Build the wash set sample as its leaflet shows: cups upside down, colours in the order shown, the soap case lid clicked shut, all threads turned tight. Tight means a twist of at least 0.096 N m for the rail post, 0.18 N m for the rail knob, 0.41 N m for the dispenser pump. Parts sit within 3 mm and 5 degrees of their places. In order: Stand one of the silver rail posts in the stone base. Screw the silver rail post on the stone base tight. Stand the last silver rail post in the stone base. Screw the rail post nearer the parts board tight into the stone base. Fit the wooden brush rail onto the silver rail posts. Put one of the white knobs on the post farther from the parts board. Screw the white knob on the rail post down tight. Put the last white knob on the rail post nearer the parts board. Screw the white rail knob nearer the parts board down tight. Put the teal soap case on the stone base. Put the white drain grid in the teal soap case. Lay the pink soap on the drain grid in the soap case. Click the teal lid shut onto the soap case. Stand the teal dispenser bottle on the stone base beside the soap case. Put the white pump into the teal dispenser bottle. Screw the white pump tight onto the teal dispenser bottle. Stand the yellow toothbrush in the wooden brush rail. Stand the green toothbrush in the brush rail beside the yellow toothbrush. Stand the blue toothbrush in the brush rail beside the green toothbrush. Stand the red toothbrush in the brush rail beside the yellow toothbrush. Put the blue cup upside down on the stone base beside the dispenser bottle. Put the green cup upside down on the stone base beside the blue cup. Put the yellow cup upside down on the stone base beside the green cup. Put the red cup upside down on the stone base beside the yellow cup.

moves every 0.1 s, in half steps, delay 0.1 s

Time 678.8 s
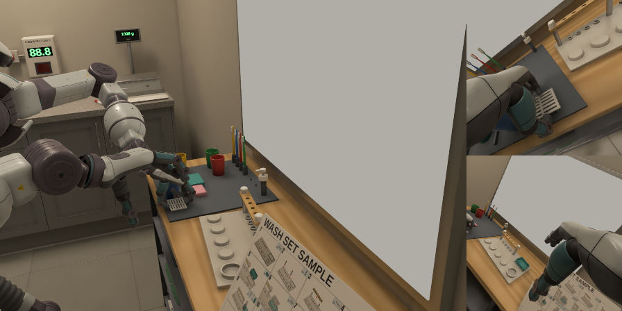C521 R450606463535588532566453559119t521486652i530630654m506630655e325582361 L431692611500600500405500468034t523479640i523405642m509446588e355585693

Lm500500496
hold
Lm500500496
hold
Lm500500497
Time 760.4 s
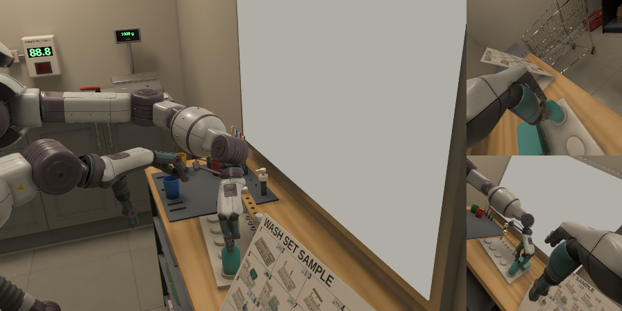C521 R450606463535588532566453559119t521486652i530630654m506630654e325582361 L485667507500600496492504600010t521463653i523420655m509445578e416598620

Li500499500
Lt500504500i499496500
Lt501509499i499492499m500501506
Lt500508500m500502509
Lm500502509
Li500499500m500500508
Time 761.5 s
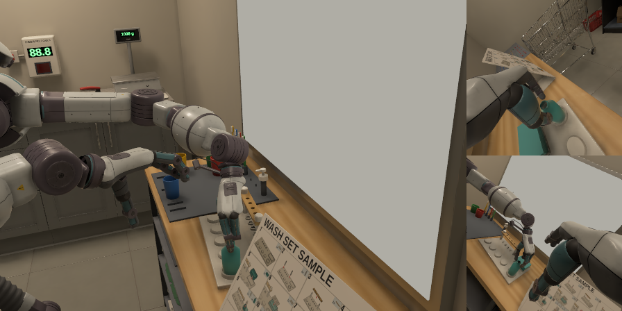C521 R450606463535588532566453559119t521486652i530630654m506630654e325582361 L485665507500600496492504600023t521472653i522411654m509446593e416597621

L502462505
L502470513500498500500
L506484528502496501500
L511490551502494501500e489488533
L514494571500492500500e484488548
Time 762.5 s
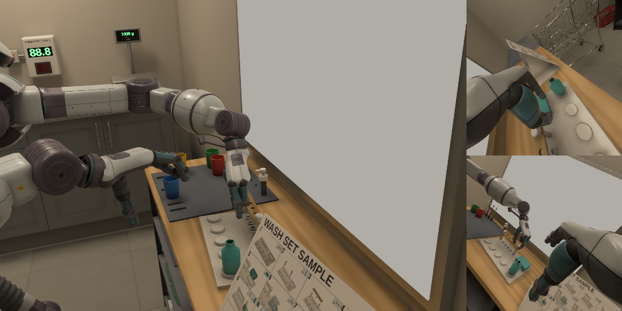C521 R450607463535588532566453559119t521486652i530630654m506630654e325582361 L491656537500600497480503598023t521472653i522411654m509446593e409591639

L521494602502488501500e471494550
L521496602502488501500e470496548
L521494602502488501500e469496545
L521494604502488501500e471496541
L521494604502488501500e473496538
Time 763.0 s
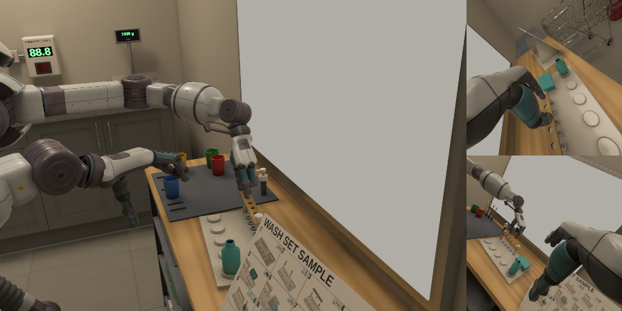C521 R450606463535588532566453559119t521486652i530630654m506630654e325582361 L496655565500600498469502595023t521472653i522411654m509446593e401590653

L521494602502488501500e475496534
L521494597503488499500e477496531
L517494586501490498500e482498525
L514494571500492500500e486498518
L510498553502494501500
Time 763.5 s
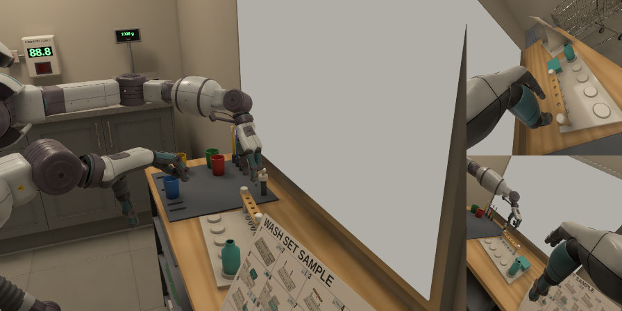C521 R450606463535588532566453559119t521486652i530630654m506630654e325582361 L502653591500600498459502591023t521472653i522411654m509446593e394590662

L505502532502496501500
L504500514
hold
hold
hold
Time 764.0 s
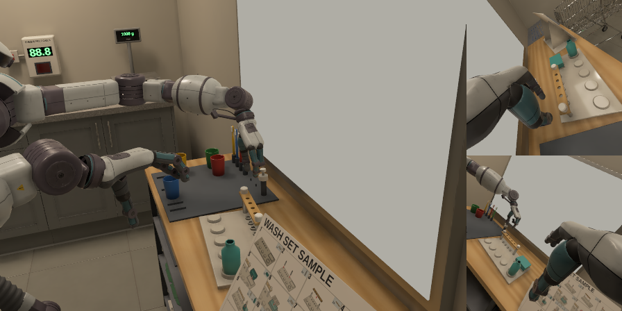C521 R450606463535588532566453559119t521486652i530630654m506630654e325582361 L503653597500600499457501590023t521472653i522411654m509446593e392590664

Lt500501500i500499501
Lt500507502i501491503m499499509
Lt500521502i504477502m498491532
Lt500533500i508468500m497462555
Lt500533497i507474498m500438550
Li507483496m502438526
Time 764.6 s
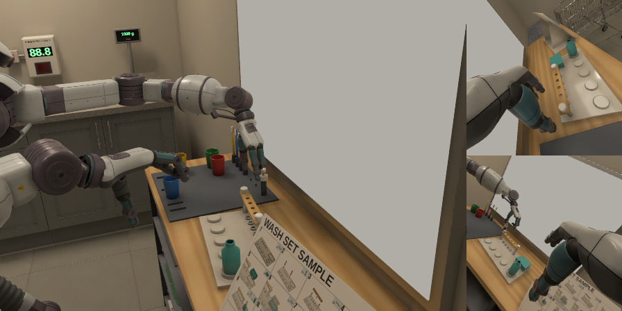C521 R450606463535588532566453559119t521486652i530630654m506630654e325582361 L503653597500600499457501590076t521499655i528381657m506424641e392590664

Lm503460505
Lm502482499
hold
hold
Lm500499500
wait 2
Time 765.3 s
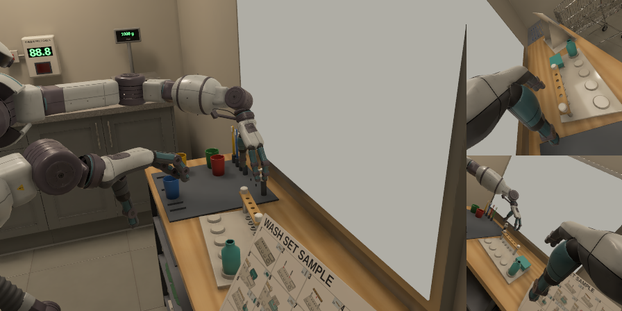C521 R450606463535588532566453559119t521486652i530630654m506630654e325582361 L503653597500600499457501590119t521514652i533376655m509370655e392590664

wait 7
L505500516500498500500t500495501i501497499
L509500534500496500500t500492501i501500499m500504499
L516502554500492500500t500489501i501504499m500507500
L522504566500492500500t500489500i500506499m500510500e495498504
L526504579500490500500t500489500i500506498m500511500e498496504
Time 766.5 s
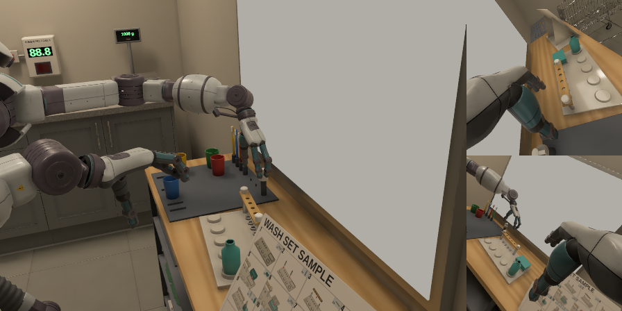C521 R450606463535588532566453559119t521486652i530630654m506630654e325582361 L506653606500600499453501588105t521503653i534380656m509375654e392591665

L528502583501490498500t500490500i500506499m500511500
L527504578503490499500t500490500i500508500m500511500
L522502564502492501500t500489500i500509500m500510500
L516502547502494501500t500489500i500510500m500511500
L511502531t500489500i500510500m500511500
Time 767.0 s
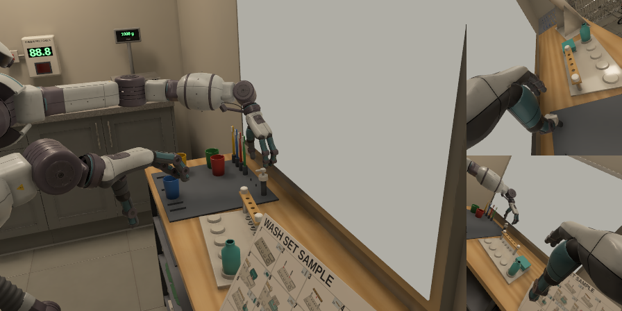C521 R450606463535588532566453559119t521486652i530630654m506630654e325582361 L512654626500600499446500584074t521487653i533393655m509393654e392591664

L505500516501498498500t500491500i500511500m500511500
Lt500499500i500510500m500505500
Lt500499500i500505500m500505500
Lt500503500i501500500m500501500
Lt500497500i500501500m500502500
Lt500499500m500501500
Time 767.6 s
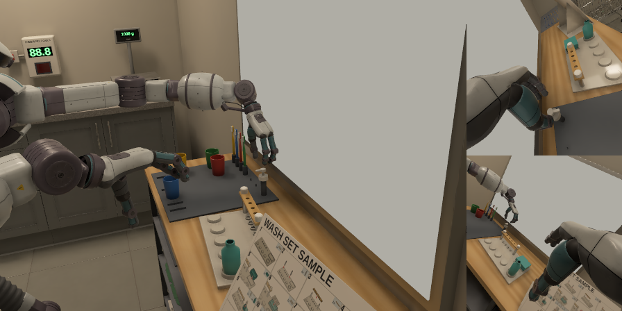C521 R450606463535588532566453559119t521486652i530630654m506630654e325582361 L513654629500600500445500583054t521479653i534405655m509405654e392592664

Lt500499500i500501500
Lt500493499i500504499m500504499
L500502500t500499500i500501500m500501500
L504518502t500496500i500502500m500502500
L507536504502498501500t500502501i500499501m500499501e507510490
L507552504i500499500e508516489
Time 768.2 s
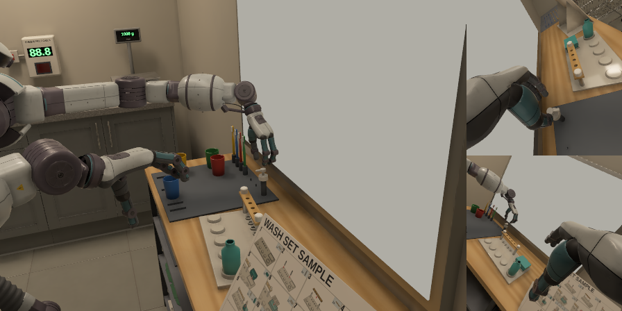C521 R450606463535588532566453559119t521486652i530630654m506630654e325582361 L514657629500600500445500583045t521474653i534409654m509408654e392593664

L505554503t500502500i500499500e506524489
L502554501e505526491
L502544501
L500538500
L500528500
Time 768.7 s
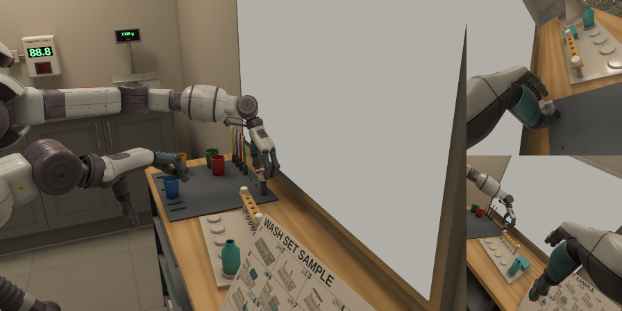C521 R450606463535588532566453559119t521486652i530630654m506630654e325582361 L515670630500600501444499583048t521476653i534408655m509408655e394598661

L499518502
hold
L500500500
hold
Lt500498500i500502500m500502500
Lt500495500i500505500m500506500
Lt500495500i500505500
